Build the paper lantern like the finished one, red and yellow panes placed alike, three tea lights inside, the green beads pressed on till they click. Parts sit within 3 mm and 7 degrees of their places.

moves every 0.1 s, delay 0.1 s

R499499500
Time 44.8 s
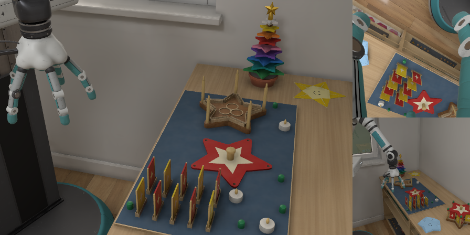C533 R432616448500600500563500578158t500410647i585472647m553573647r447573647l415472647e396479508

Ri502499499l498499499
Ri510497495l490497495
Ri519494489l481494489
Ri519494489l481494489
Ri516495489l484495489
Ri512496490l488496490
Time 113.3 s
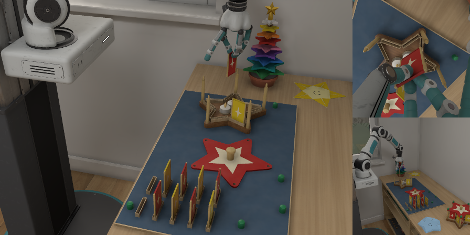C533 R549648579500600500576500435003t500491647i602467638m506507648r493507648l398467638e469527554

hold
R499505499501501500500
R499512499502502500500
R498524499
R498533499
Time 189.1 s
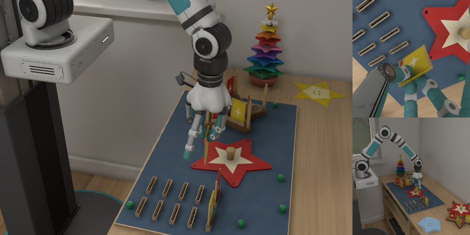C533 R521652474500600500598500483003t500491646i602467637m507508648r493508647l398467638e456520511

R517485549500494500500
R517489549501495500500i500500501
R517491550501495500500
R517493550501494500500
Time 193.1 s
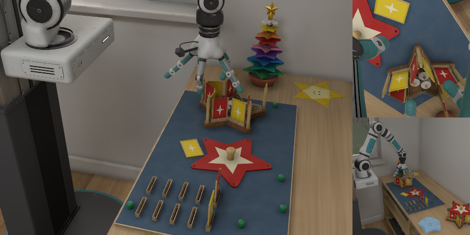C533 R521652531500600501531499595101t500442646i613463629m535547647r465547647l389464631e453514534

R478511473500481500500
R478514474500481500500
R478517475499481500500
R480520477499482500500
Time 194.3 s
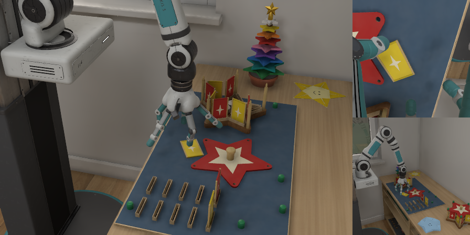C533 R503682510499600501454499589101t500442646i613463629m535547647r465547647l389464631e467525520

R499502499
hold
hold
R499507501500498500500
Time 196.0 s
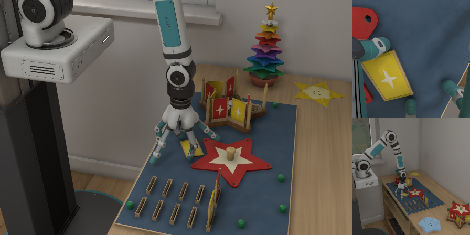C533 R503694510499600500449500586094t500445646i613463629m533545647r467545647l389464631e476534518

Rt500505500m497496500r503496500
Rt500505500m497496500r503496500
Rt500505500m497496500r503496500
Rt500505500m497496500r503496500
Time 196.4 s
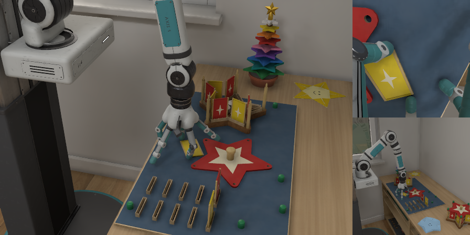C533 R503694510499600500449500586084t500451646i613463629m530541647r470540647l389464631e476534518

Rt500505500m497496500r503496500
Rt500505500m497496500r503496500
Rt500505500m497496500r501500500
Rt500505500m497496500
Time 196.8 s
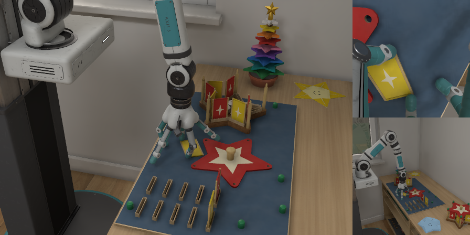C533 R503694510499600500449500586074t500456646i613463629m527536647r472538647l389464631e475534518

Rt500505500m497496500
Rt500499500m497496500
Rt500499500m497496500
Rm497496500
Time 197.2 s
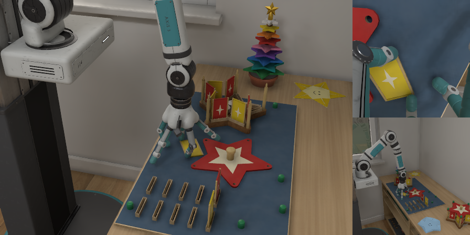C533 R503694510499600500449500586070t500457647i613463629m523532647r472539647l389464631e475533518

Rm497496500
Rm497496500
Rm497496500
Rm497496500
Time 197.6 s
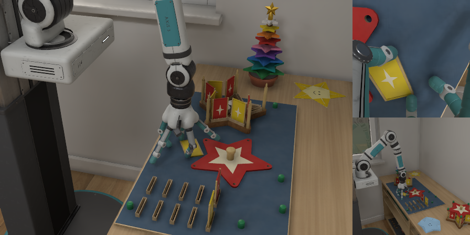C533 R503694510499600500449500586067t500457647i613463629m520527647r472539647l389464631e475534518

Rm497496500
Rm497496500
Rm497496500
Rm497496500
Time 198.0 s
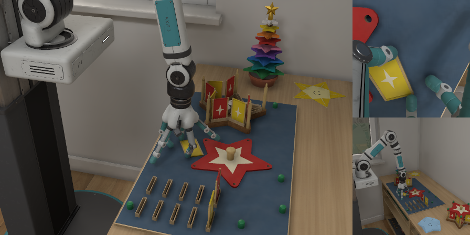C533 R503694510499600500449500586063t500457647i613463629m517523647r472539647l389464631e475534518

Rm497496500
Rm497496500
Rm497496500
Rm497496500
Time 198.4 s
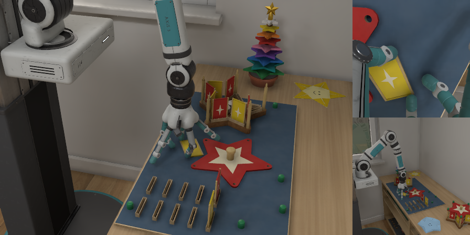C533 R503694510499600500449500586060t500457647i613463629m514518647r472539647l389464631e475534518

Rm496496500
Rm496495500
Rm496495500
Rm497495500
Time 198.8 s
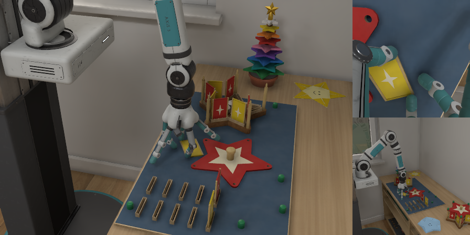C533 R503694510499600500449500586055t500457647i613463629m510514647r472539647l389464631e475534518

Rm496495499
Rm496495499
Rm496495499
Rm497496500
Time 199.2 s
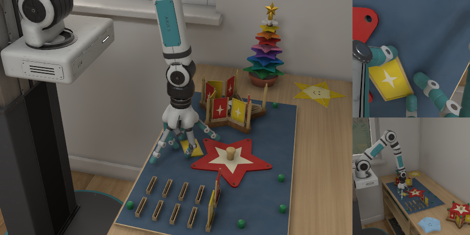C533 R503694510499600500449500586051t500457646i613463629m506508647r472539647l389464631e475534518

Rm497495502
Rt500501500r501498500
Rt500505499i498501502m498497497r503495499l501500500
Rt500506499i495502505m498497495l503501503
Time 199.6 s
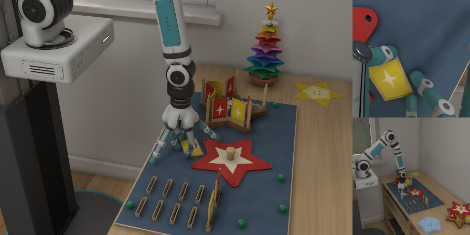C533 R503694510499600500449500586047t500457647i613463629m503504648r473538647l389464631e475533518

Ri493502506r503495499l505502504
Ri493502506l504501503
Rl503501503
Ri495502504l505502504
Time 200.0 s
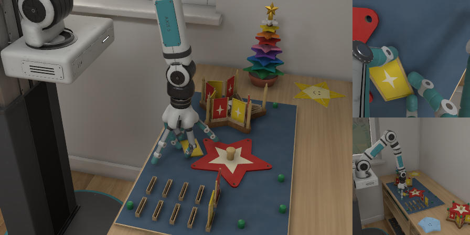C533 R503694510499600500449500586045t500458647i606466635m501502644r473539647l395466636e475533518

hold
Rl502501501
hold
Ri498500501
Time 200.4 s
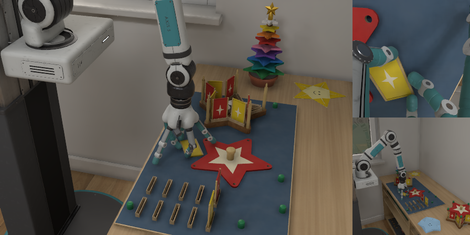C533 R503694510499600500449500586045t500458647i601467639m502502644r473539647l401468641e475533518

hold
Rm501501501l496498497
Rt500500499i503499498m508511504r500498499
R499499500t500491500i508497494m522531506r496504500l490497493
Rt500485500i510497492m528538503r493508500l486496488
Rt500484500i508498493m526536499l489497490
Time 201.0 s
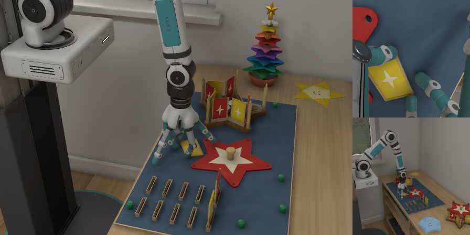C533 R503694510499600500449500586070t500451646i607465634m517524649r470541647l394466636e475533518

Rt500491500m519525497r495506500l493498494
Ri504499496m510514498l497499497
Ri504499496m504505499
hold
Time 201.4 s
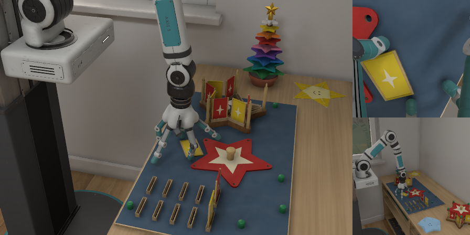C533 R503694510499600500449500586101t500442646i609465633m535548647r466547647l388464630e475533518

Rl497499497
Rl496498496
R499499499l496498496
hold
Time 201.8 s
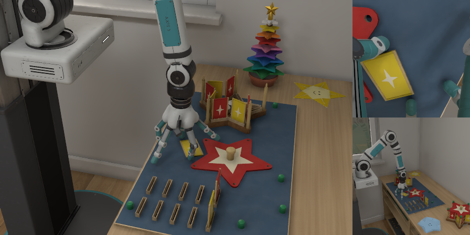C533 R503694510499600500449500586101t500442646i609465633m534547646r466547647l388463630e475533518

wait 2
R499500500
R499501501
R499502501
R499502501
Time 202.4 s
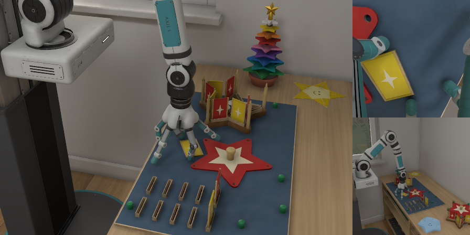C533 R503694510499600500449500586101t500442646i609465633m534547646r466547647l388463630e476534518

R499501500
hold
hold
Rt500502500i504498496m499498500r501499500l499500499
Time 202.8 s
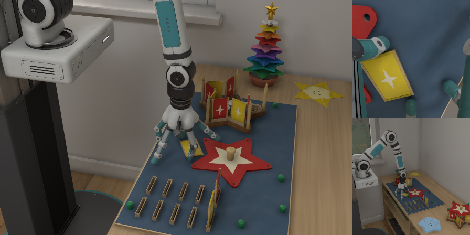C533 R503694511499600501449499586100t500442646i609465633m535547646r466547646l388463630e476534518

Rt500505500m497496500r503496500
hold
Rt500505500m497496500
Rt500505500m497496500r503496500
Rt500505500m497496500r503496500
Rt500505500m497496500r503496500
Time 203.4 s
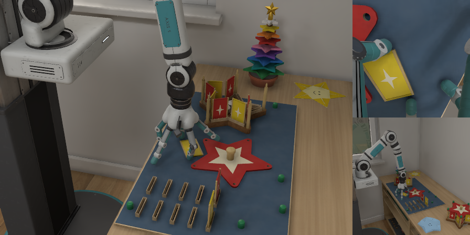C533 R503694511499600500449499586092t500447647i610464632m532544646r467546646l389464631e476534518

Rt500505500m497496500r503496500
Rt500505500m497496500r503496500
Rt500505500m497496500r503496500
Rt500505500m497496500r503496500
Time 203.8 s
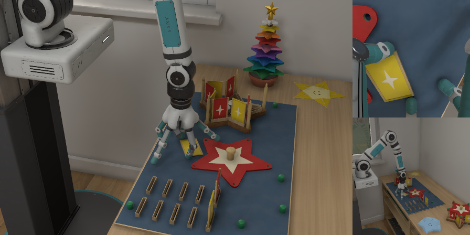C533 R504694510499600500449499586085t500452647i610464632m529540647r469543646l389464631e476534518

Rt500505500m497496500r503496500
Rt500505500m497496500r503496500
Rt500501500m497496500r500499500
Rm497496500
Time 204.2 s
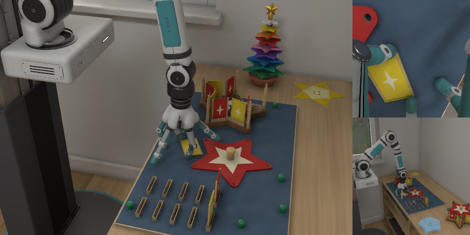C533 R504694510500600500449500586078t500455647i610464632m527536647r470542647l389464631e476534518

Rm497496500r499500500
Rm497496500
Rm497496500
Rm497496500
Rm497496500
Rm497495500
Rm496495500
hold
Rm496495499
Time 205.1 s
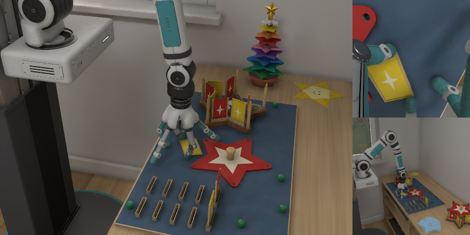C533 R503694511499600500449499586076t500454647i610464631m524533647r469542647l389464631e476534518

Rm496494499
Rm496494499
Rm497495500
Rm497496500
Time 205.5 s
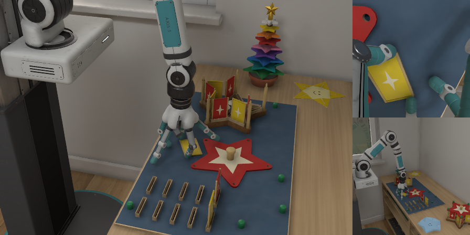C533 R503694510499600500449499586072t500454647i610464631m520527647r469542646l389464631e476534518

Rm497496500
Rm497496500
Rm496495500
hold
Rm496495499
Rm495494499
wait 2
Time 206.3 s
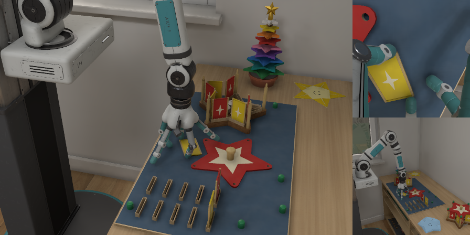C533 R503694511499600500449499586069t500454647i611464631m517523647r469542647l389464631e476534518

Rm496495500
Rm497495500
Rm497495500
Rm496494499
Rm496494499
Rm495494499
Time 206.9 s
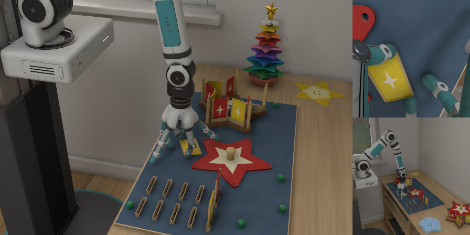C533 R503694511498600501449499586065t500454647i611464631m514520648r469542647l389464631e476534518

Rm495493499
hold
Rm495492498
Rm494492498
Rm494492498
Rm496494499
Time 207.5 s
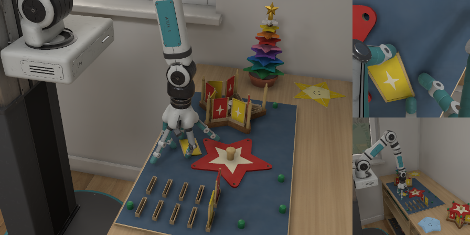C533 R503694511498600501449499586061t500454647i611464631m511514648r469542647l389464631e476534518

Rm496494499
Rm495494499
Rm495493499
Rm495493498
Rm494492498
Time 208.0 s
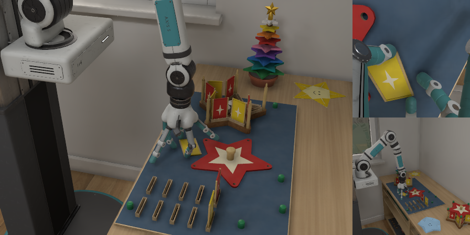C533 R503694511498600501449499586060t500454647i611464631m509513649r469542647l389464631e476534518

Rm493490500
Rt500502499r501499500
Rt500506499i500500499m495492494r503496500l500500499
Rt500507498i497501502m495492491r504495499l503501503
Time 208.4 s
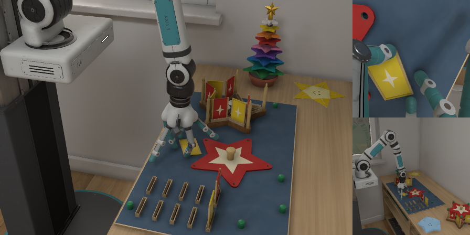C533 R503693511498600501449499586056t500455646i611464631m507509652r469542647l389464631e475533518

Rt500506499i496502504m495493491l505502504
Rt500504499i496501503m498497496r503496499l504501503
Rt500503500i501500500m500501500l503501502
R498499500t500498501i502499498m508511505r501497501l499500499
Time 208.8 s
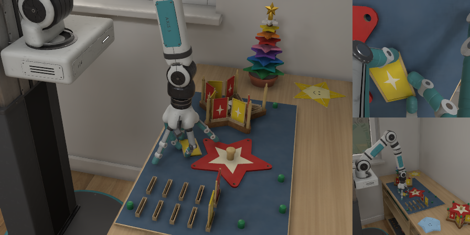C533 R504694510499600500450499586045t500460645i604466637m501502644r471541646l395466636e476534518

R498498500t500489501i507498494m522530506r497502500l495498496
R499498500t500483501i507498494m527537503r495505500l492498494
Rt500484500i507498494m525535499r495507500l494498494
Rt500491500m519527497r496505500
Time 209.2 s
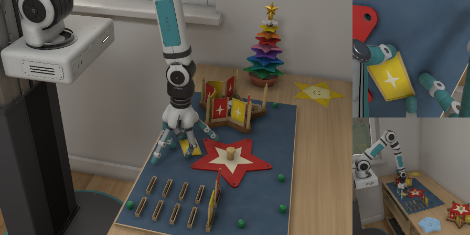C533 R503694511499600500449499586077t500448647i610464632m521528649r469543646l389464631e475533518

Rm510514498r498502500l498499497
Rm504506499l498499498
Rm501501500l498499498
R499499500500501500500
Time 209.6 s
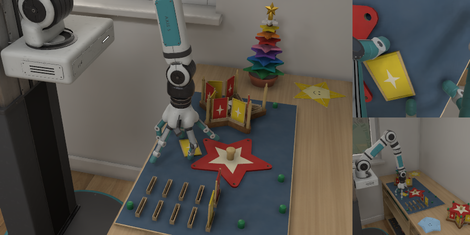C533 R503694511499600500449500586099t500442646i613463629m534547646r466546646l391464633e475533518

R497500501500502500500l496499496
R495500502500503500500
R496501501
R498502500
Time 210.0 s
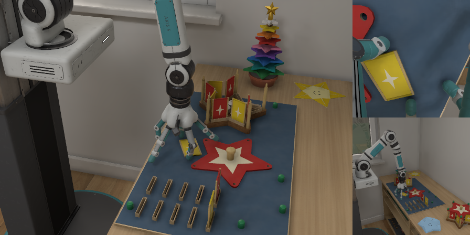C533 R502694511499600500452500588099t500442646i613463629m534547646r466546646l391465632e475533519

R499503499
hold
hold
Rt500504500m498497500r502497500
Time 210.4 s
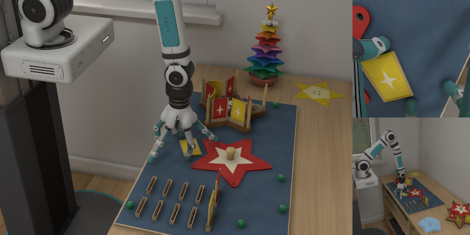C533 R502694511499600500452499588098t500444647i613463629m534546646r466546646l391465632e476534518

Rt500505500m497496500r503496500
hold
R499501500t500505500m497496500
Rt500505500m497496500r503496500
Rt500505500m497496500
Rm497496500
Rm497496500r503496500
Rt500501500m499499500r501499500
Rt500503499i498500501m499498500r502498500l498499498
Ri497501503l499500499
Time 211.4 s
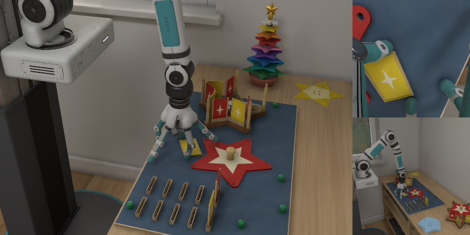C533 R502694511499600500452499588090t500448647i613463630m531543646r468543646l391465633e476534518

Ri497501503l500500499
Rt500502500i495502504m498498500l501500500
Ri498501502r502498500
hold
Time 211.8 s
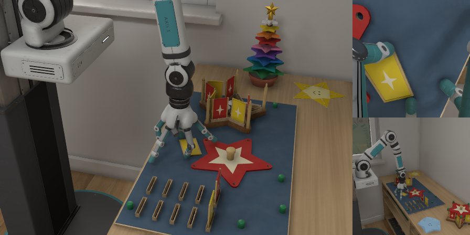C533 R502694511499600501452499588087t500451646i608465633m531542646r469543646l396466637e476534518

Ri498501502
Ri499500500
hold
R499500499
R499498499i498501501
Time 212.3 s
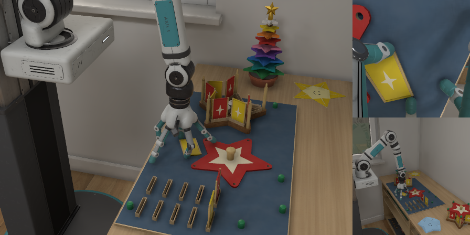C533 R502694511499600500452499588086t500451646i607465634m531542646r469543646l396466637e476534518

R499496499t500501500m498498500r502498500
R499494499t500502500i498501502m498498500r501498500
R499492500t500499500i505498496m499499500l494498495
R499492500
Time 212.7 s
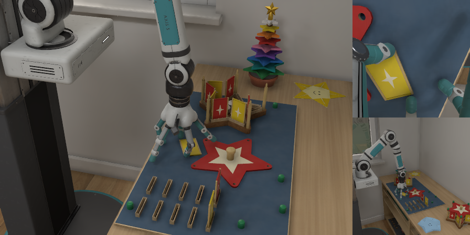C533 R502692511499600500452499588082t500453646i606466635m529540646r470540646l396466637e474532519

Ri507498495
hold
Rl496499497
hold
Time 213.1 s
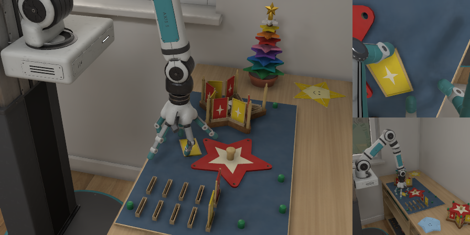C533 R502691511499600500452500588083t500451646i613464629m529540646r471540646l391465633e474531519

R501499500t500496500m502503500r498503500l496499496
R506499502500501500500t500493500m504506500r496506500
R507500503
hold
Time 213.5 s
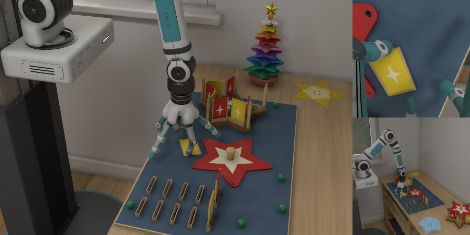C533 R504691512499600500453500588093t500445646i613464629m532544646r468544646l388464630e474532520

R500501499
R499504499
R499506499
R499504500
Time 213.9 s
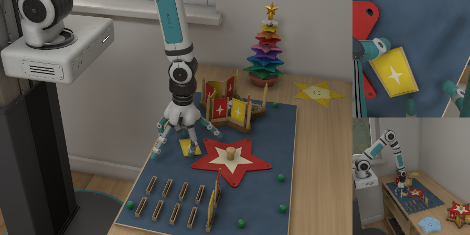C533 R505693512499600500453500588096t500444646i613464629m533546646r467546646l387463629e476533520

R499502500
R499501500
R499501499
hold
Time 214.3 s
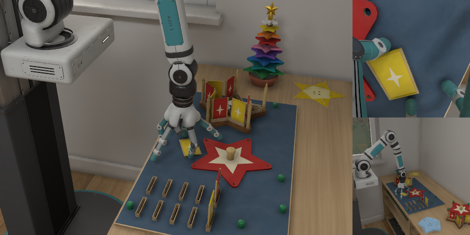C533 R505694512499600500453499588096t500444646i613464629m533546646r467546646l387463629e476534519

hold
Rt500502500m499498500r501498500
Rt500505500m497496500r503496500
hold
Rm498496500r503496500
Ri498500501m499498500r501499500l502500502
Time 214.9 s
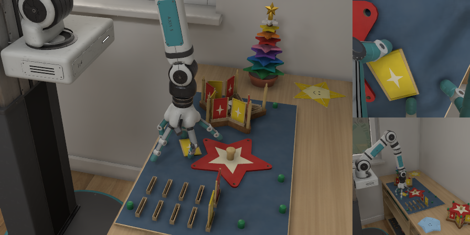C533 R505694512499600500453500588088t500448646i613464629m531543646r469543646l387463629e476534519

Ri500499500l499500500
Rt500502500i500499500m499499500r501499500l500500501
Ri498501502l502501502
Rt500501500i500501500l501500500
Rl499500499
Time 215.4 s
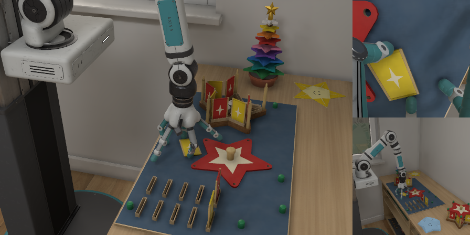C533 R505694512499600500453500588084t500450646i611464631m530541647r470541646l389464631e476534519

Ri502499498
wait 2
R498499500
R497499500
R495499500
R494499499
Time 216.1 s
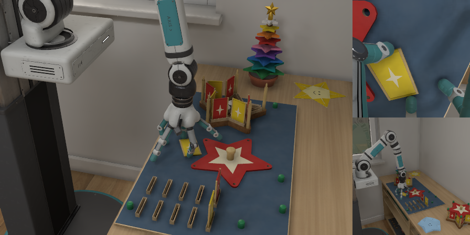C533 R504694512499600500453500588084t500450646i613463629m530541647r470541646l387464629e476534519

R492499500500502499500
R490499501500505499500
R489500501501507500500
R488500502501509500500
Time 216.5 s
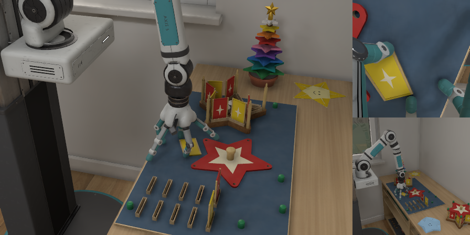C533 R501694512500600500457500590084t500450646i613463629m530541647r470541646l387464629e475533519

R487499502500510500500
R486499502500511500500
R487499502500511500500
R487499502500511500500
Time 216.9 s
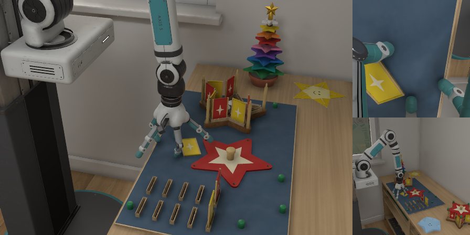C533 R496694513500600501472499596084t500450646i613463629m530541647r470541646l387464629e474532519

R487499503500511500500
R487499503500511500500
R488500502500509500500
R490500501500508500500
